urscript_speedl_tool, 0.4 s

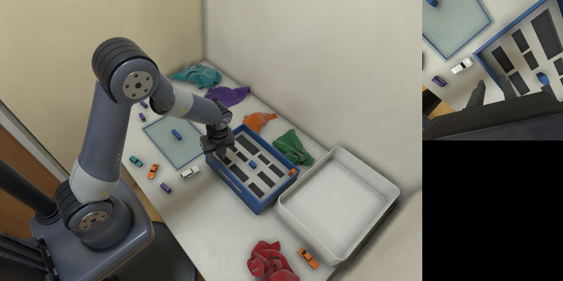R 17 767 505, 0 100 -1, 94 0 35, 36. Base. Camera 1690, 0 80 60, 100 1 0

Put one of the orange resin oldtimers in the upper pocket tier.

speedl(in_tool([0.085, -0.219, 0.010, -0.01, 0.00, 0.57]), a=5)
rq_move(172)
set_base([0.000, 0.000, 0.000])
